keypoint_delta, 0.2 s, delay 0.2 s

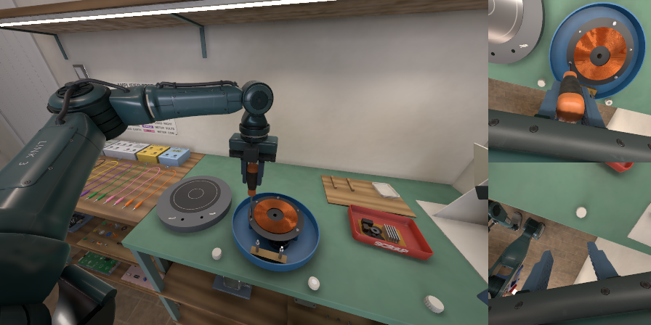R 410 307 116, 0 100 -1, 95 0 32, 54. L 22 266 357, -1 100 0, 98 1 -22, 29. Base. Camera 481, 0 51 86, 100 0 0

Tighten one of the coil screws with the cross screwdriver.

R500500500 L502500500467500524533500476 B500500500
